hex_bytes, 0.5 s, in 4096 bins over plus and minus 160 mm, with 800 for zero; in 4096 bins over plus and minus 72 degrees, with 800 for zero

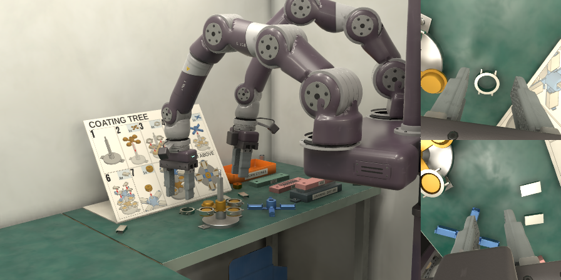R 74 415 1554, -12 99 -5, -40 0 92, 34. L -95 452 1480, 1 100 -1, -85 1 53, 53. Base. Camera 519, -1 20 98, 100 3 0

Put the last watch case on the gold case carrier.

417DBB7F1789881AB2A3169C8048E87FF7F87916F1800800800
